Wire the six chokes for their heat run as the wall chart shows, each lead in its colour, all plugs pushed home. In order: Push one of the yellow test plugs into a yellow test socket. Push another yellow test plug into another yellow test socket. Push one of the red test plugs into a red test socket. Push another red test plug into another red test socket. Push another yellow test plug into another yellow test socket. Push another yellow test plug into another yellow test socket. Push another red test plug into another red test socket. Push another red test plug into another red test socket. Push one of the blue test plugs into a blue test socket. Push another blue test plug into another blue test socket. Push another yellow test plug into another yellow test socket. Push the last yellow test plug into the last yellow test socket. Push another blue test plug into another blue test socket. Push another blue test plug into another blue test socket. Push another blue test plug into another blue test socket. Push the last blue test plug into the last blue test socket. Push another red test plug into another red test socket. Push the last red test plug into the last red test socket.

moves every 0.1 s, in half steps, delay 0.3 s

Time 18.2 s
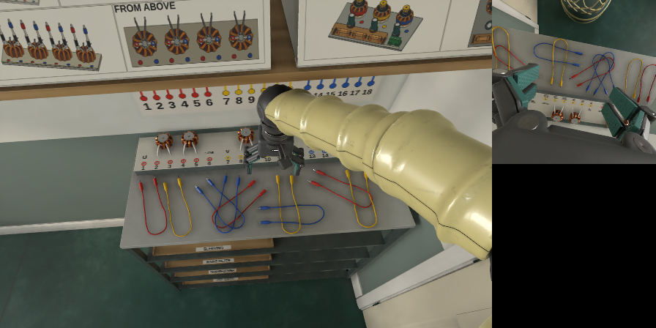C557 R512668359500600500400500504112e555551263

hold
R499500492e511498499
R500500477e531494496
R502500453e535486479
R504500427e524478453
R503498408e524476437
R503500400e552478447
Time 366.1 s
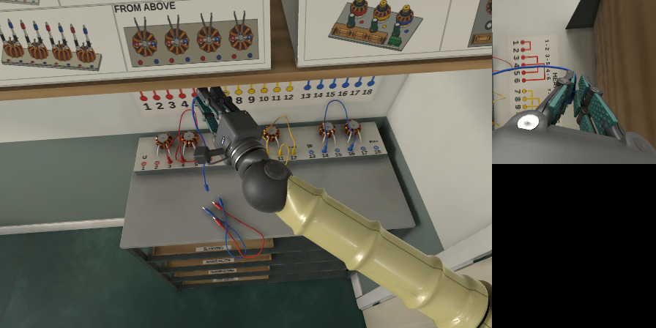C557 R479606361453501588531406517011e600626239

hold
hold
hold
hold
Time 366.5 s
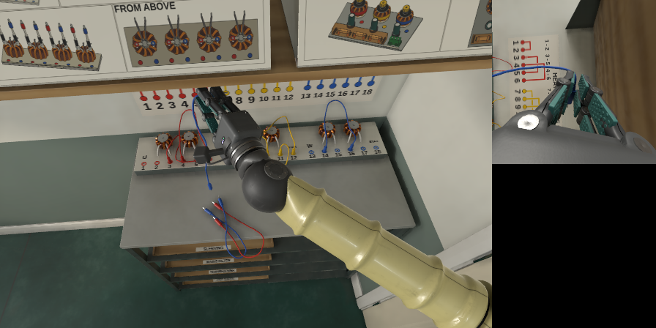C557 R479606361453501588531406517011e600626239

hold
hold
hold
hold
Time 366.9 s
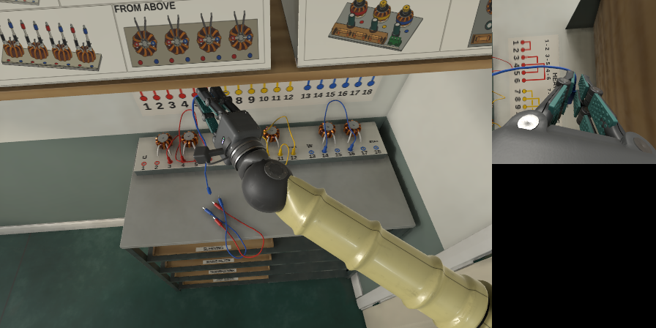C557 R479606361453501588531406517011e600626239

hold
hold
hold
hold
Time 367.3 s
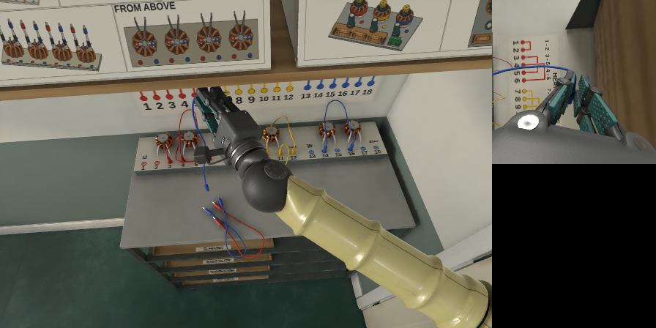C557 R479606361453501588531406517011e600626239

hold
hold
hold
hold
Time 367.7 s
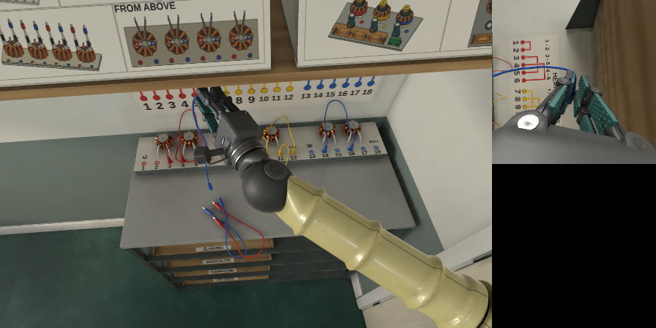C557 R479606361453501588531406517011e600626239

hold
hold
hold
hold
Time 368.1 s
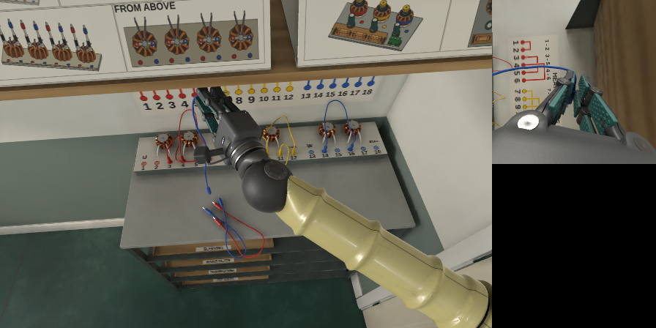C557 R479606361453501588531406517011e600626239

hold
hold
hold
hold
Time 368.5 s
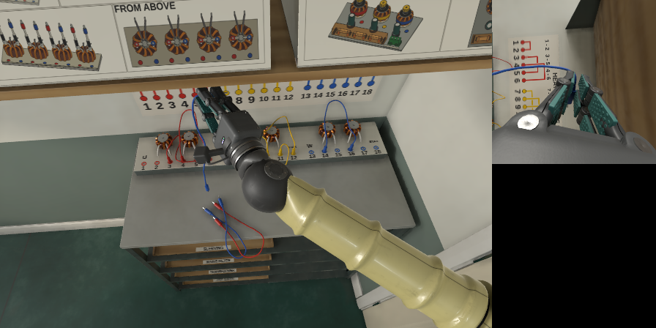C557 R479606361453501588531406517011e600626239

hold
hold
hold
hold
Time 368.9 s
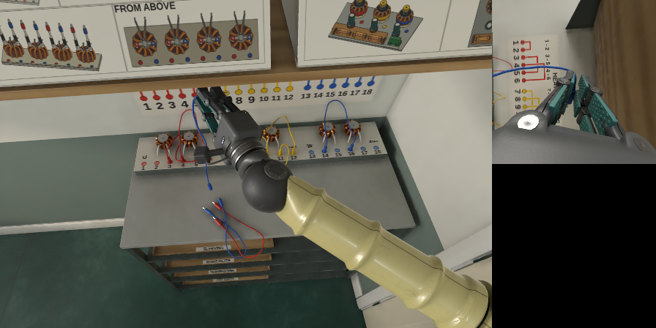C557 R479606361453501588531406517011e600626239

R515508497
R533520493494500501500
R562536486483500505500
R585548483473502509500
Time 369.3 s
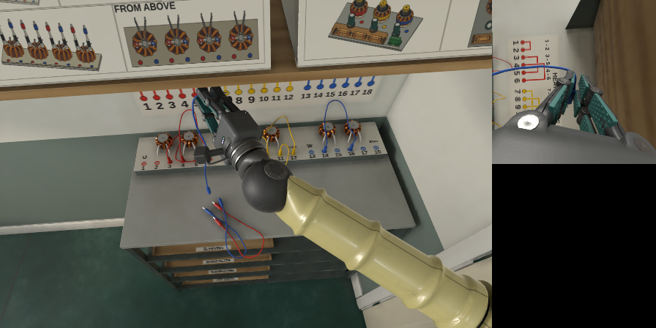C557 R479606361453501588531406517011e600626239

R593552479466500517500
R595554480464500523500e526530421
R593556482468496528500e527550430
R592560484474494533500e528568435
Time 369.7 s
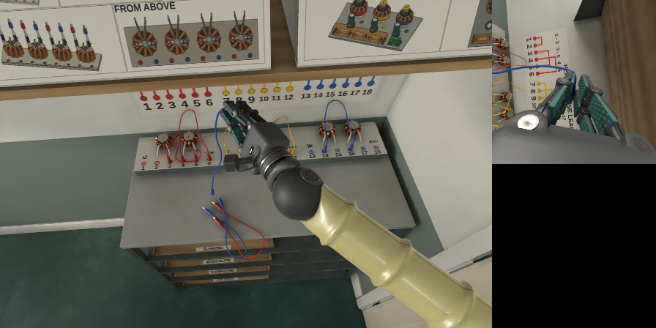C557 R494615358453511588536411530011e605628228

R588568485480494535500
R579580491484492536500
R562588498487494533500
R549592503486496530500
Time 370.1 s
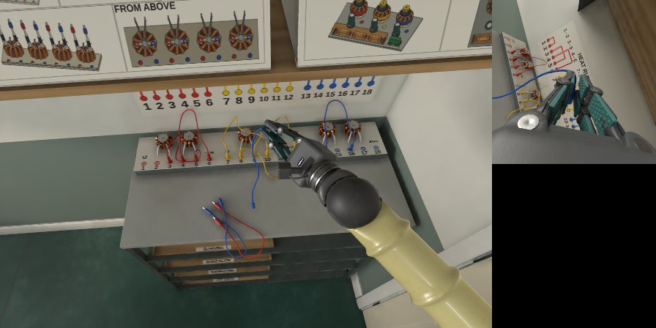C557 R515628355447518583552430549011e611639212

R537600509484498530500
R529610515481502531500
R533610526479508527500
R547602537479512524500
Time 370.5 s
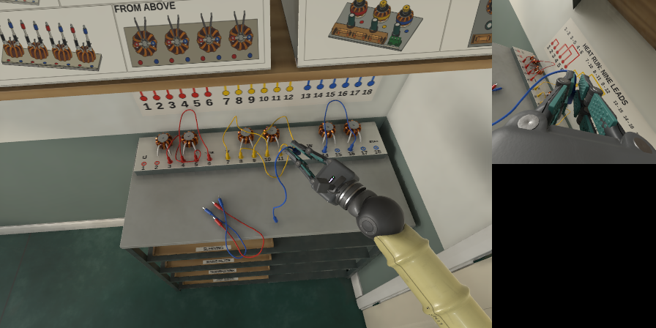C557 R527644354441514579563447557011e614654203

R567580548477518523500
R583558556478524521500
R593538560482530519500
R598528562488534519500
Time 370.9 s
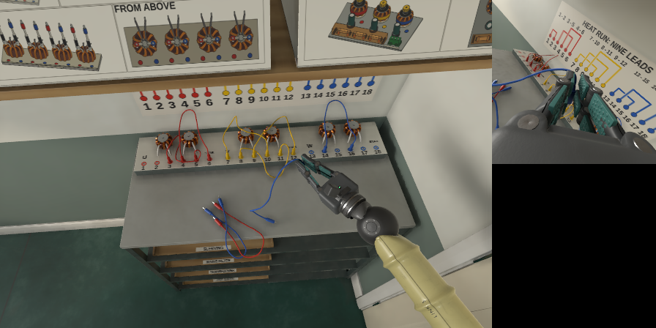C557 R537670361442514580576473559011e615662203

R601522562494536518500
R601522562498538516500
R599528565502540514500
R595532570505538509500e485444557
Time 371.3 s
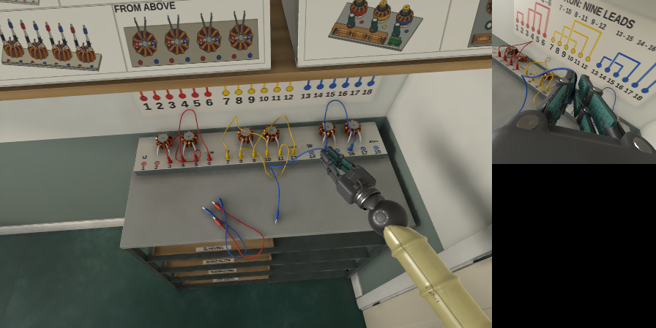C557 R557678374458516589590492543011e615660207

R573552573508534503500e482464578
R543574578510526500500e478480595
R516588579514518498500e472490613
R499594578516512500500e463494624
